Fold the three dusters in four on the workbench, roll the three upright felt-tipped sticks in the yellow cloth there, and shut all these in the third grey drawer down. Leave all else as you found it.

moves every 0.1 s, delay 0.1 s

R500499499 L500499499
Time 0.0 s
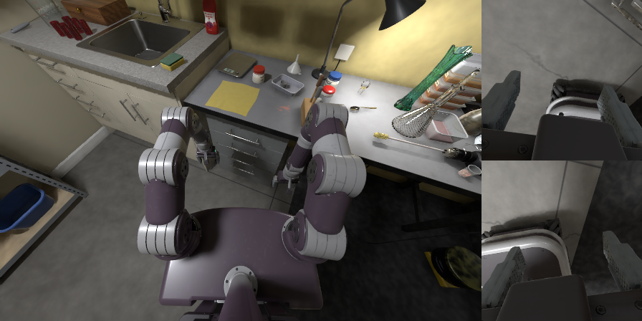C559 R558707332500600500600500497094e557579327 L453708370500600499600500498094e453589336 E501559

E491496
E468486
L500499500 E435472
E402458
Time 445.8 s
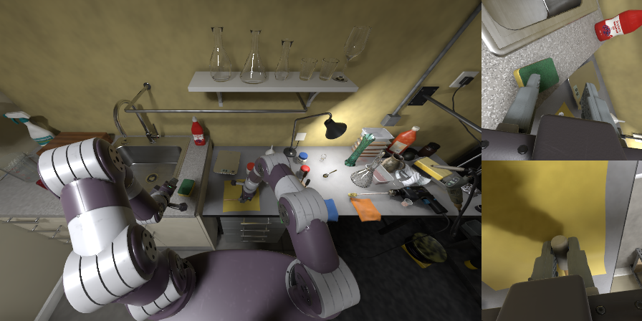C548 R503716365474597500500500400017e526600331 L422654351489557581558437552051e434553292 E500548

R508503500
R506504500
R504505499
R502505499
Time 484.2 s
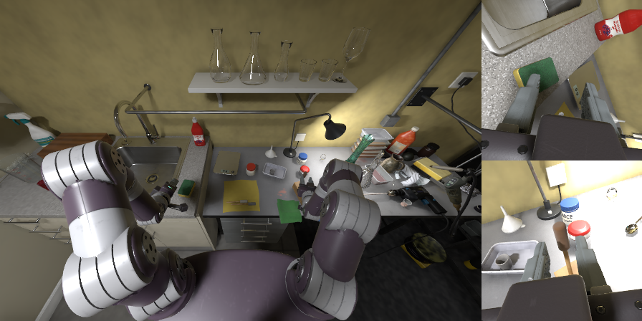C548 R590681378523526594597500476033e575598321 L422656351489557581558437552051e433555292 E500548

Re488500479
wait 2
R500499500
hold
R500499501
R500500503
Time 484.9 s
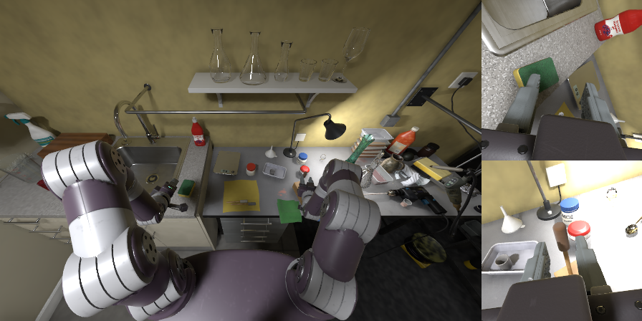C548 R590681378523526594597500476033e575598321 L422656351489557581558437552051e433555292 E500548

R501501506
R502502508
R503503511
R503503512
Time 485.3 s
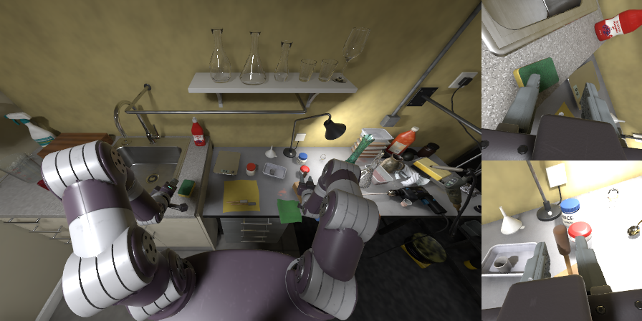C548 R591682381523526594597500476033e575599322 L422656351489557581558437552051e433555292 E500548

R503503511
R503502510
R502501508
R501501506
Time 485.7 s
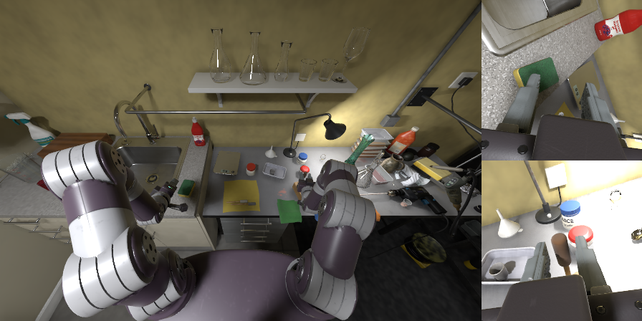C548 R593684387523525594597500476033e575601323 L422656351489557581558437552051e433555292 E500548

hold
R500499500
hold
hold
hold
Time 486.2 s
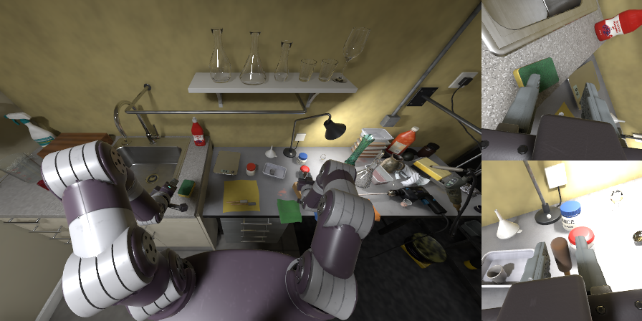C548 R593684389523526594597500476033e575602324 L422656351489557581558437552051e433555292 E500548

hold
R499499499
hold
hold
R500499499500500500495
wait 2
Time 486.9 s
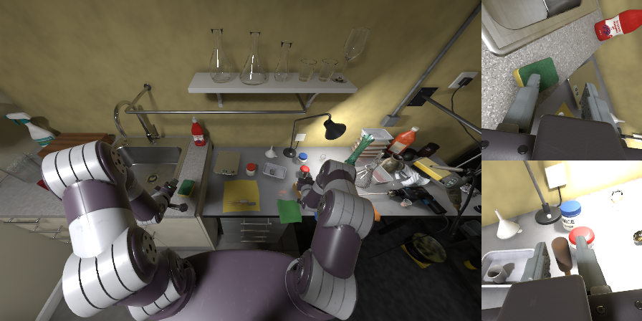C548 R593684389523526594597500476031e574602324 L422656351489557581558437552051e433555292 E500548

R499499499500500500495
hold
R500499499500500500495
hold
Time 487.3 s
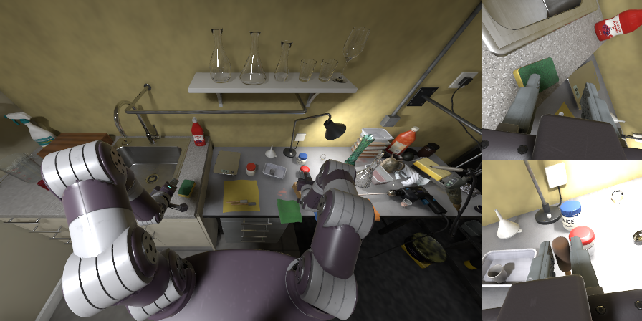C548 R593684389523526594597500476023e574602324 L422656351489557581558437552051e433555292 E500548

R500499499500500500495
hold
hold
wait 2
R500496499
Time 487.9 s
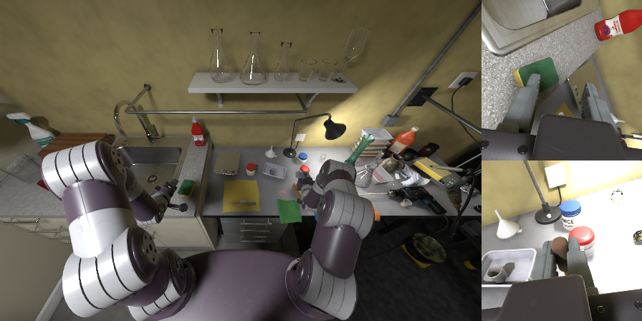C548 R593684389523526594597500476017e574602324 L422656351489557581558437552051e433555292 E500548

R500493499
R500490499
R499489499
R499487499
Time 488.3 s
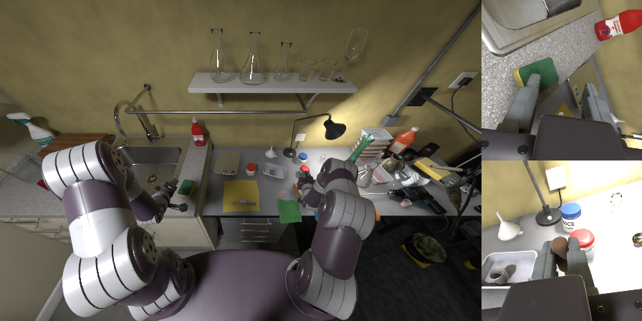C548 R593682389523526594597500476017e574599323 L422656351489557581558437552051e433555292 E500548

R500485499
R500484500
R500485500
R500485499
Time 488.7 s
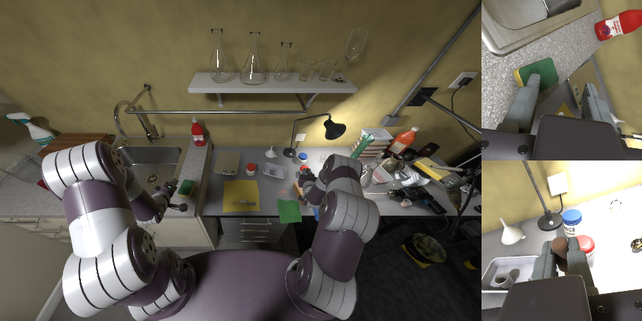C548 R593676389523526594597500476017e574594322 L422656351489557581558437552051e433555292 E500548

R500485499
R500486499
R500487499
R500490500
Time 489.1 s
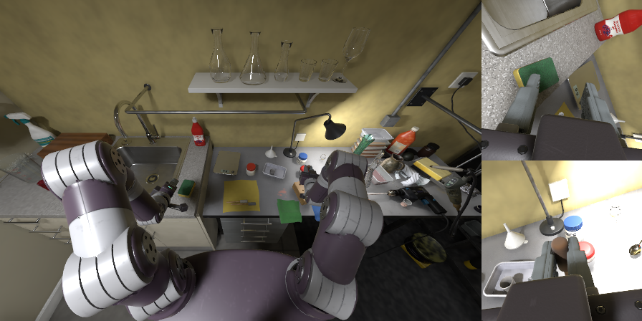C548 R593670389523526594597500476017e573588321 L422656351489557581558437552051e433555292 E500548

R500493500
R500495499
hold
hold
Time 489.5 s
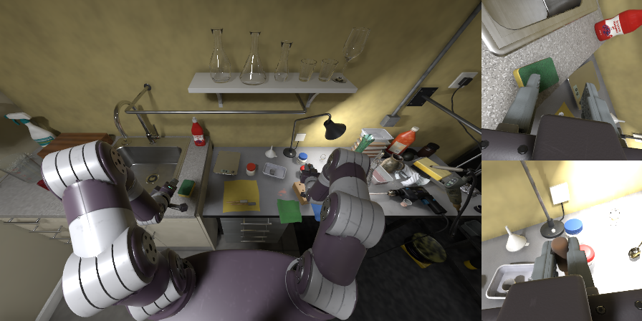C548 R593667389523526594597500476017e573585320 L422656351489557581558437552051e433555292 E500548

hold
R493500495499499499500
R485500490496498497500
R477501486494496495500
R470502483492494493500
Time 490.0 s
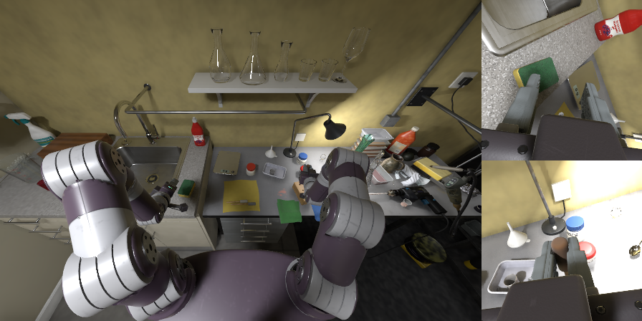C548 R590668387522528593597497478017e571584319 L422656351489557581558437552051e433555292 E500548

R465503479491493492500
R462503478490492492500
R462505478489491491500
R462506479489490491500
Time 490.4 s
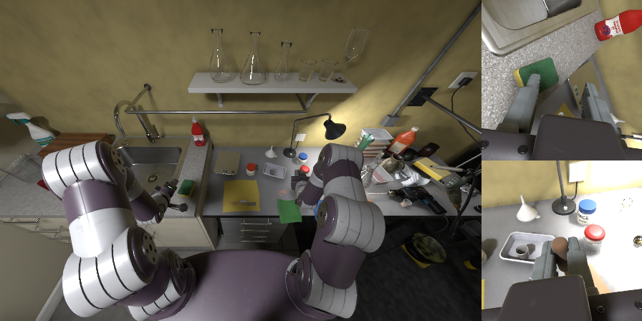C548 R575669379517539591598484489017e563578318 L422656351489557581558437552051e434555292 E500548

R463506481489489492500
R464506482489488492500
R466506484489487492500
R466507486489487492500
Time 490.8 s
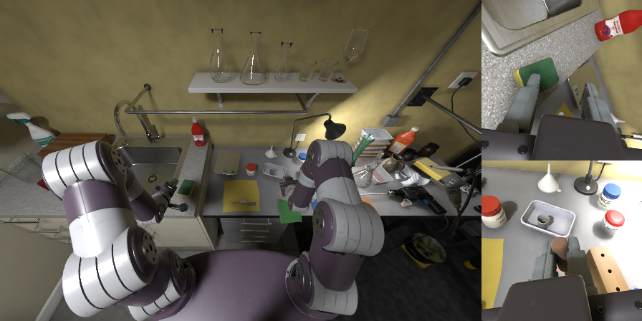C548 R559672371509552585595471508017e553573317 L422656351489557581558437552051e434555292 E500548

R467507489489486492500
R469506492489486493500
R470507494489486493500
R471507496489485493500
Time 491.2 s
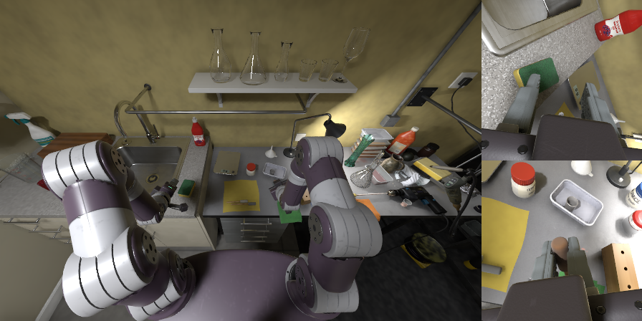C548 R545675366500564576587463532017e545569315 L422656351489557581558437552051e434555292 E500548

R472508496489485493500
R473508496490485493500
R474509496490485493500
R475510496489486493505
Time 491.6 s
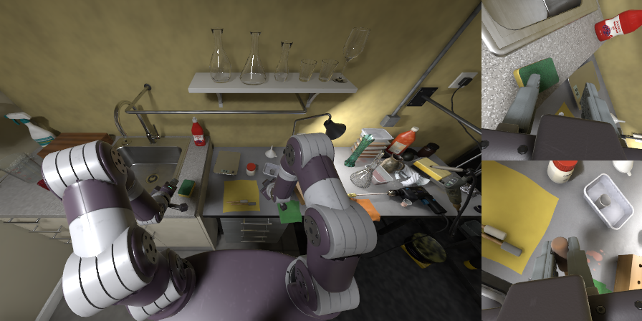C548 R532679365492576564573461556017e538567315 L422656351489557581558437552051e434555292 E500548

R475510496489486493500
R476510497490486493500
R477512496490486493500
R478513496490486494500
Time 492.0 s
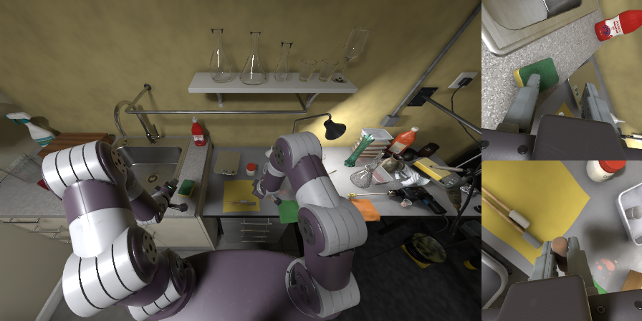C548 R521684364489587549554464576017e532567316 L422656351489557581558437552051e434555292 E500548

R479512496489487494500
R480512496489487494500
R481513497489487494500
R482514498490488494500
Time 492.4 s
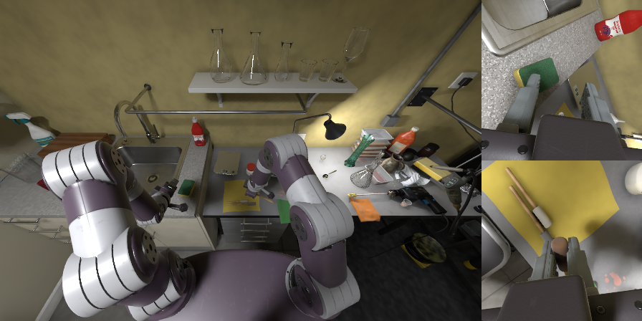C548 R512690363490595531534474590017e526571319 L422656351489557581558437552051e434555292 E500548

R483513497490489495500
R487511497491491495500
R491509497493493496500
R493507498495495497500
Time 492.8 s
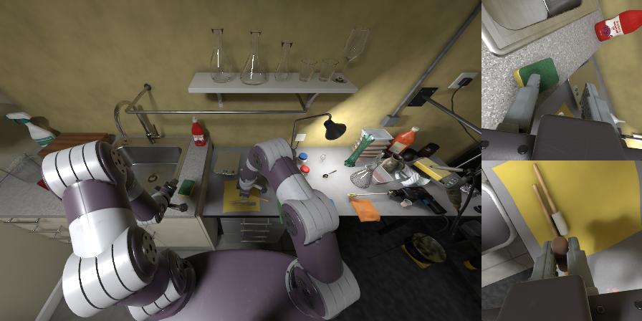C548 R504696362495599514517487598017e520578322 L422656351489557581558437552051e434555292 E500548

R491509502497496496500
R488513505499497494500
R486515507500498493500
R486515507500498493500
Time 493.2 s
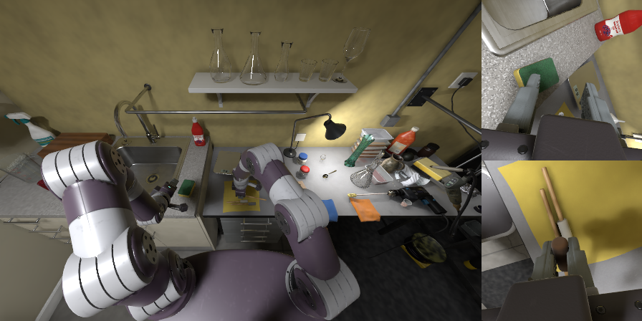C548 R500701363501600508509492599017e515585324 L422656351489557581558437552051e434555292 E500548

R486514506500497493500
R486514506500497493500
R486515506500498493500e483526503 Le500500499
R486515507500498493500
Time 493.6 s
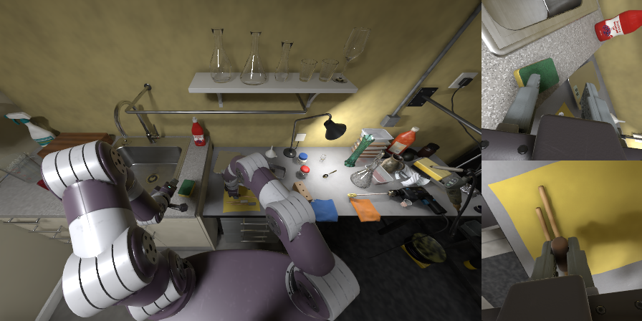C548 R494708367512599507505492600017e508596324 L422656351489557581558437552051e434555292 E500548

R486515507500497493500
R488515506500497494500
R493514503
R498513500501500499500
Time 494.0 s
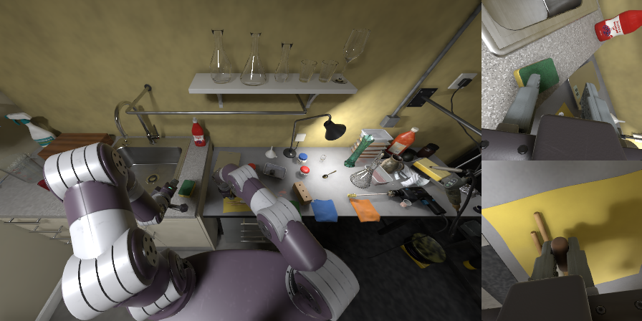C548 R487716370523597506500493600017e502611324 L422657351489557581558437552051e434556292 E500548

R501511499
R501509500
R501505499
hold
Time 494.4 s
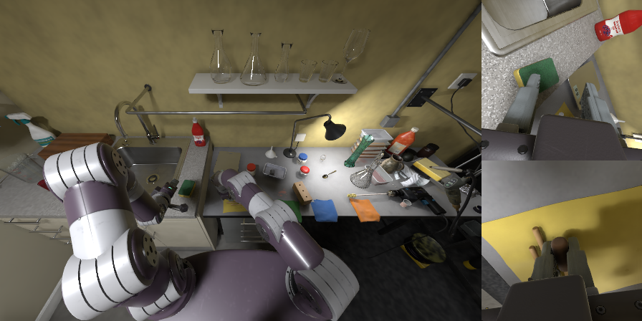C548 R487721370524597507500493600017e501618324 L422656351489557581558437552051e434556292 E500548

R501499499
hold
hold
R501501499
R500502499
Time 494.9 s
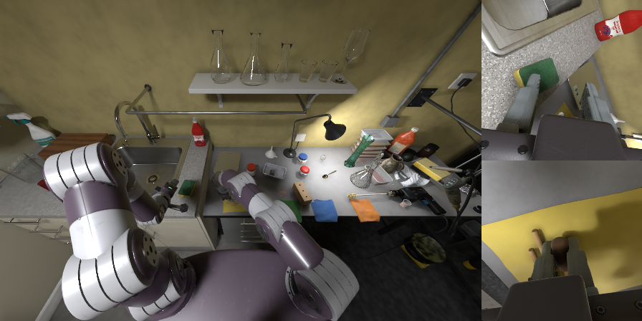C548 R487722370524597507500493600017e501618324 L422657351489557581558437552051e434556292 E500548

R500503499
R500502499
hold
hold
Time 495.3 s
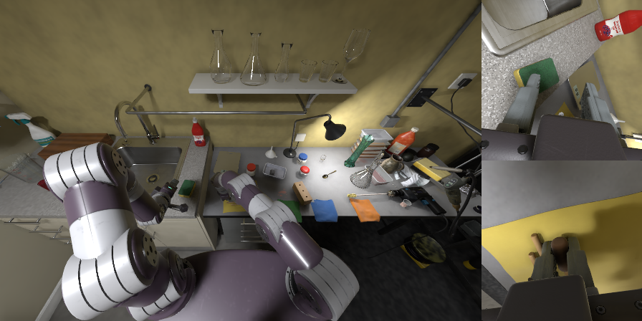C548 R486723370524597507500493600017e501620324 L422657351489557581558437552051e434556292 E500548

hold
hold
hold
R502500499
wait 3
R502500499500500500514
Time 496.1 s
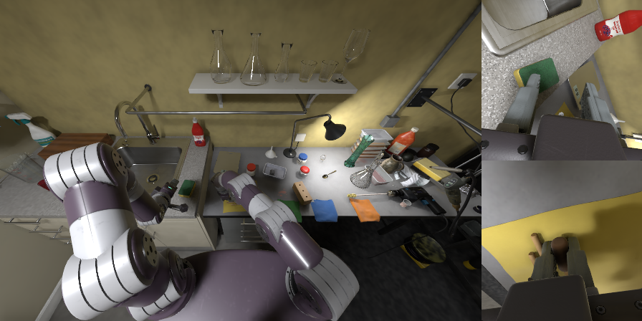C548 R487723370523597507500493600017e501620324 L422657351489557581558437552051e434556292 E500548

R502500499500500500507
hold
hold
hold
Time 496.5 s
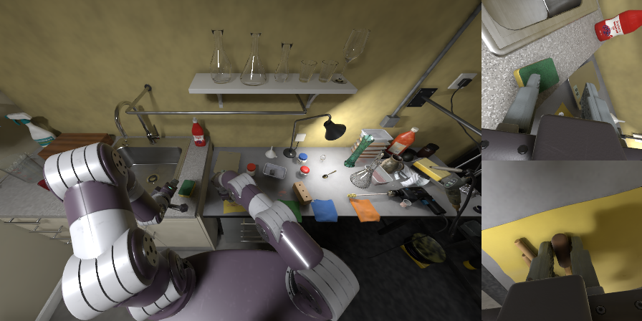C548 R487723370523597507500493600024e501620324 L422657351489557581558437552051e434556292 E500548

R501500499
hold
hold
R501495499 L503499499499502502500
R501489499500500500503 L506499498498503505497
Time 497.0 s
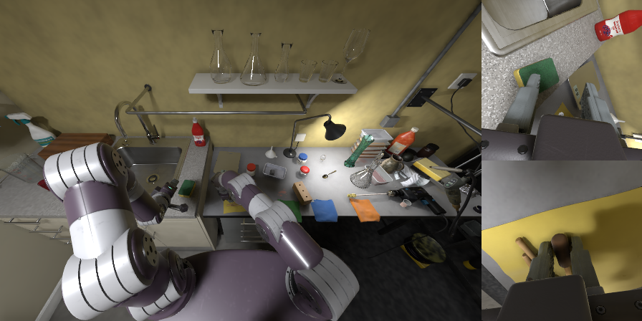C548 R487723370524597507500493600024e501620324 L422657351489557581558438552051e434556292 E500548

R500484500 L509500498497505507500
R502484499500499501504 L512500497496507509500
R506486497500499504500 L513500497495508510500
R510489496500500506500 L514501498495508511500
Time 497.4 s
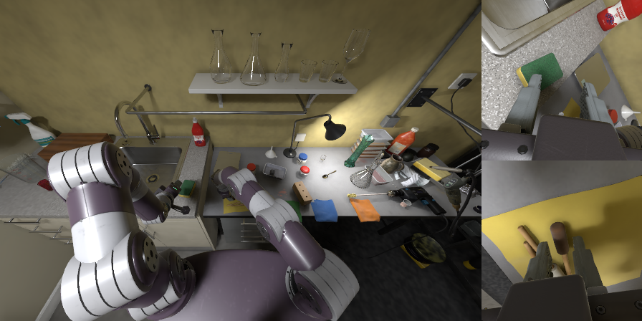C548 R487717370522597507499493600028e501614324 L426657350489560579570448549048e437555291 E500548

R516492494500500507500 L514502498494509511500
R522494491499500507500 L514503498494510511497
R526494489499500507500 L514503498494510511500
R529495488500499507504 L514503497494510511500
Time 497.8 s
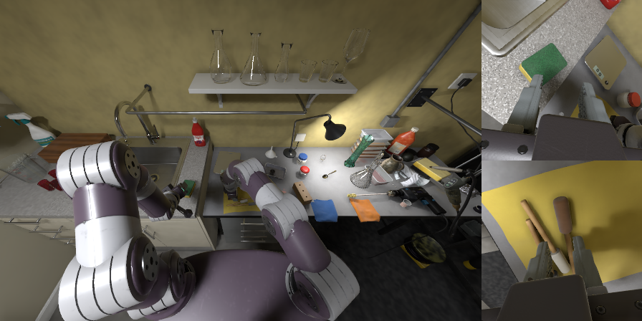C548 R495714367512599507500493600028e507602326 L431658349489565575584465542045e441553291 E500548

R529496488500499507500 L514503497493511510500
R528497488500500507500 L514503498493512510497
R526498489 L513504498494512510500
R524500490500500502500 L513505498494512509500
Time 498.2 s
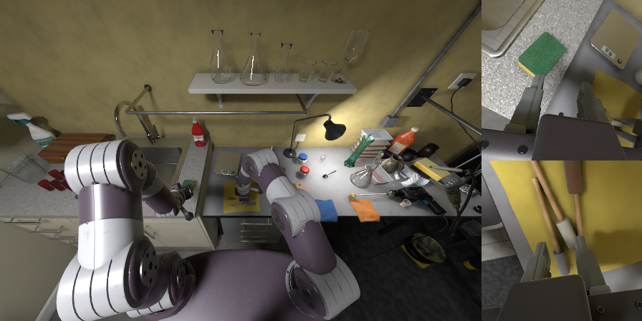C548 R507713362501600508500492600032e516594328 L437660349491571570594483529042e445552292 E500548

R523502490 L513505498493513509500
R523503490 L512504498493513509500
R523505489 L512504498493514509500
R522506489500500500503 L513505498493514508497
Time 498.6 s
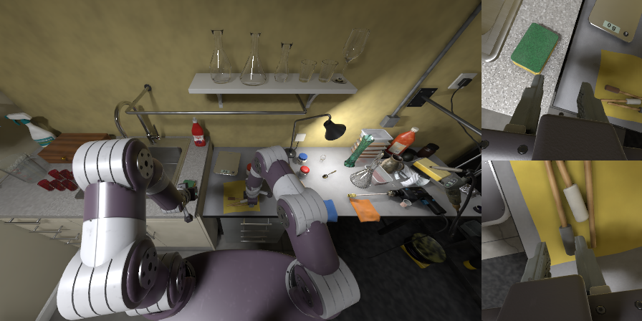C548 R516714358500600508500492600032e523591329 L442663348494576564599499511042e448552292 E500548

R521507490 L513505498494515508500
R518507491501500500500 L512505498494515508500
R514506493 L511506498493515508500
R510504495 L512507499493516508500
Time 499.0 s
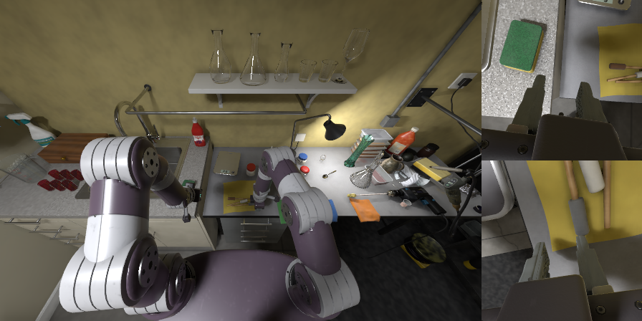C548 R525717354499600509500491600035e528593330 L447665348497582557599512488039e449552294 E500548

R506502497 L512508499493516507500
L511508498493516507500
L511508498493515507497
L511509498493515506500
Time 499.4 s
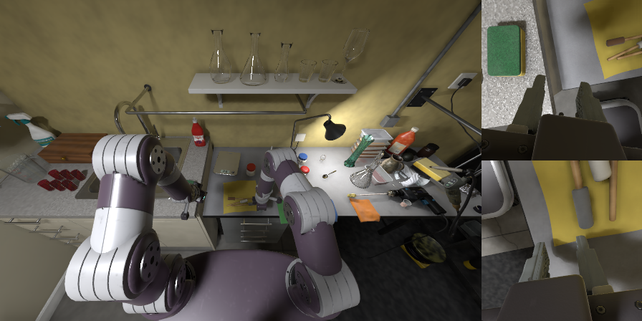C548 R527718353500600509500491600035e530594330 L452669348501588548590520462039e451553297 E500548

L511509499492516506500
L510509499492516506500
L511510499493516506500
L511511499493516505500
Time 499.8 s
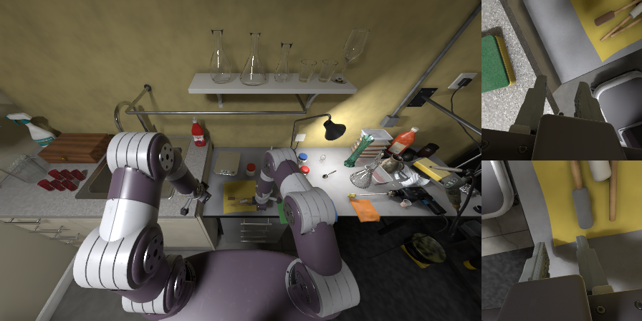C548 R527718353500600509500491600035e530594330 L457674347502593537576522440036e454555301 E500548

R500499499 L510511499492516505500
L509510499492515505500
L506506499495510503500
hold
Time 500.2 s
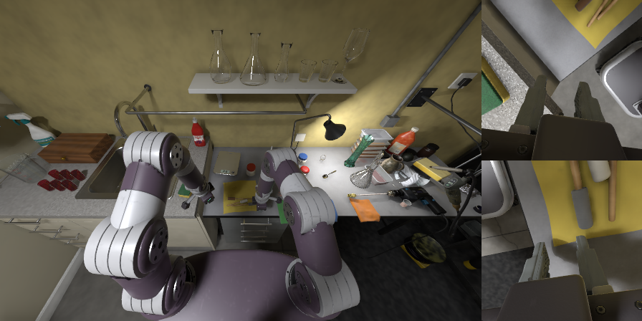C548 R527718353500600509500491600035e530594330 L460679347503597526559519421036e456558306 E500548

Le501495517
Le501494520
hold
hold
hold
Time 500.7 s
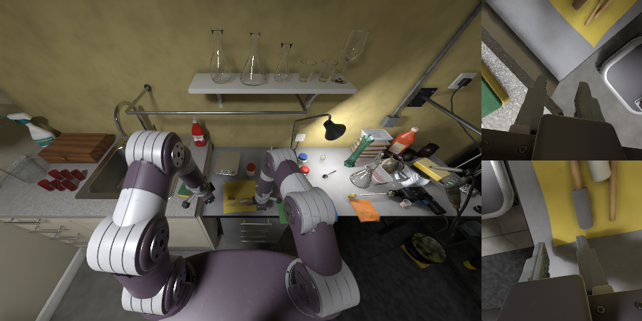C548 R527718353500600509500491600035e530594330 L461679347503597525558519421036e456559307 E500548

L501501499500501500500
L504505499497507501500
L507509499493513503500
L508511500492514503500
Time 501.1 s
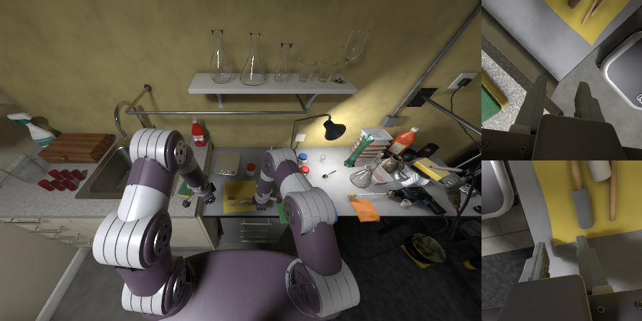C548 R527718353500600509500491600035e530594330 L462681348502598522551517416036e457559309 E500548

L508511500493513502500
L506508499495511502500
L504505498496508501500
L505506499498505501500
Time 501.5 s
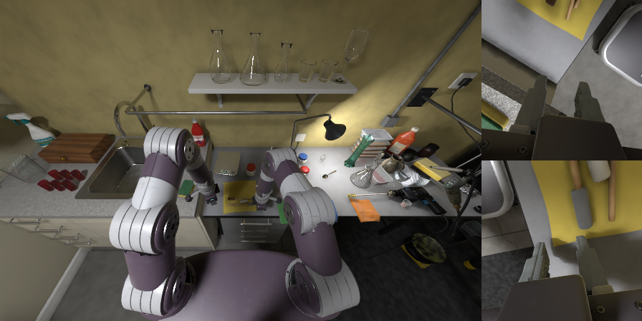C548 R527718353500600509500491600035e530594330 L465685347502599511535510407036e460563315 E500548

L508509501499504501500
L511514501500506501500
L512518502500507501500
L513522502500509501500
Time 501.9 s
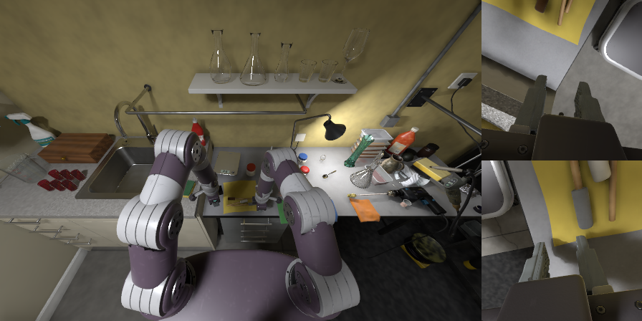C548 R527718353500600509500491600035e530594330 L468690348501600509526509404036e462567318 E500548

L513525502500510501500
L512526501500510501500
L510526501500510501500
L507527501500508501500
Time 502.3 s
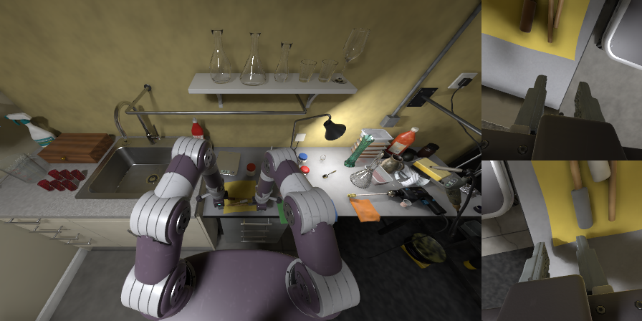C548 R527718353500600509500491600035e530594330 L473702349500600508512508401036e467577323 E500548

L505527501501506500500
L504525500501505500500
L503522500501504500500
L501518500500502500500
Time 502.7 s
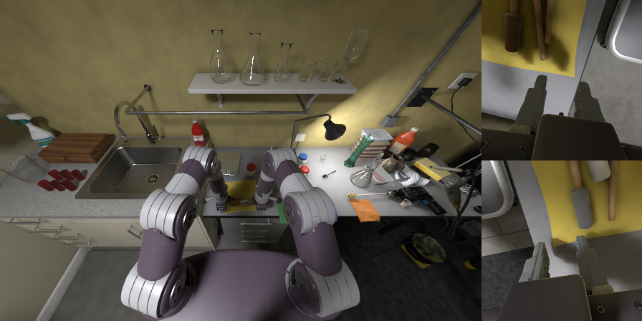C548 R527718353500600509500491600035e530594330 L476714350500600508502508400036e470588326 E500548

L500512500500501500500
L500506500501501500500
Le503500510
Le503498511
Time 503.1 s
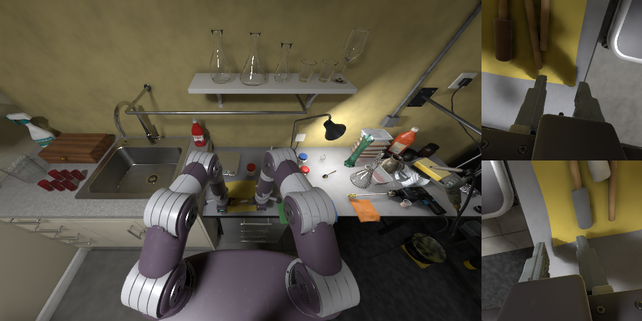C548 R527718353500600509500491600035e530594330 L476719350500600508500508400036e471594327 E500548

Le503497512
Le503498512
Le503498513
L499499499e503497513
R499499499 L498499499
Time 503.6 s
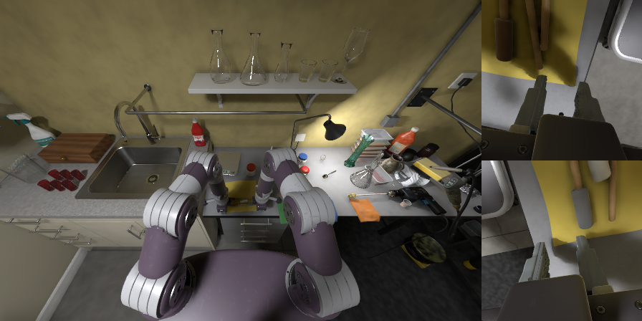C548 R527718353500600509500491600035e530594330 L476719350501600509500509400036e470594327 E500548

Le501497511
L499499499e502497510
Le502497511
Le502497511
hold
R500500499
hold
R500501499 L500500499
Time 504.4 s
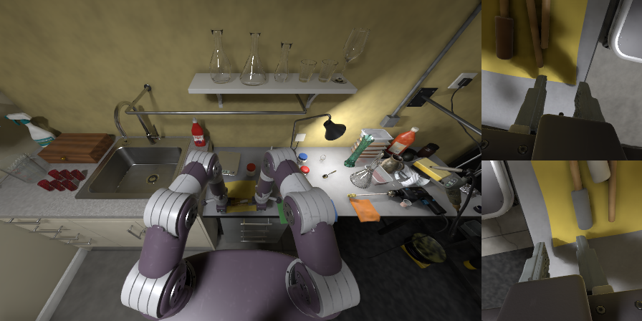C548 R526718353500600509500491600035e530594330 L475719351501600509500509400036e470594328 E500548

R500502499 L500502498
R501503499 L500503498499500500500
R501504499499500500500 L500504499
R500506499 L499506498499500500500
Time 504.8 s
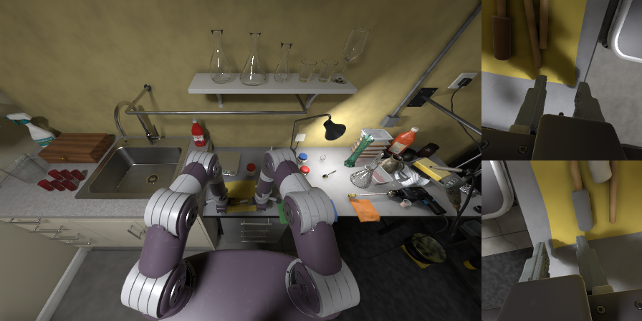C548 R527720353500600509500491600035e530595330 L475719351501600508500508400036e470595329 E500548

R500506499499500500500 L500506498
R500505499 L500505498499500500500
R500505499499500500500 L500505498
R500503499 L500504499
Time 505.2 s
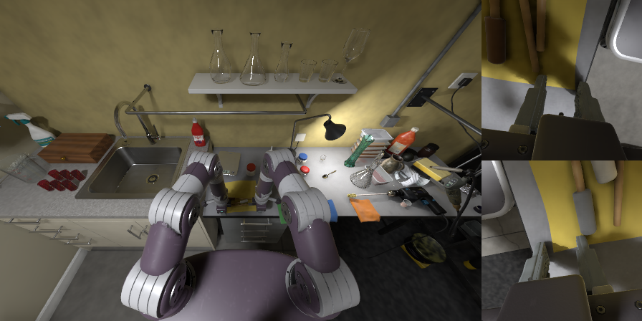C548 R527722353500600507500493600035e530597332 L475722350500600506500506400036e471597330 E500548

R500502499 L500502499
hold
hold
hold
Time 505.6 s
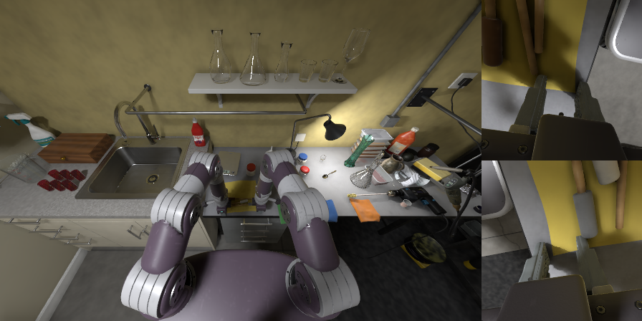C548 R527724353500600506500494600035e530599333 L475724350501600506500506400036e471598331 E500548

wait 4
R500500499 L500500499
hold
R500501499 L500501499500500500497
L501501499
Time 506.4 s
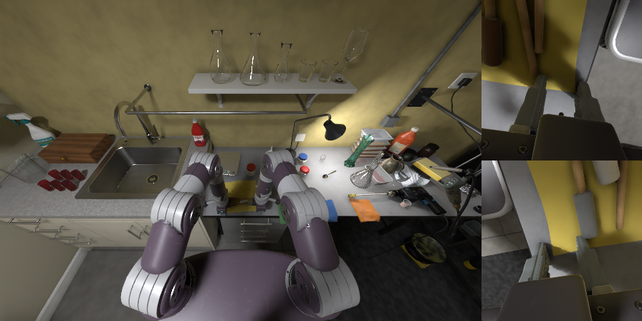C548 R527724353500600506500494600035e530599333 L475724350500600506500506400036e471598331 E500548

R500502499
L500502499
hold
hold
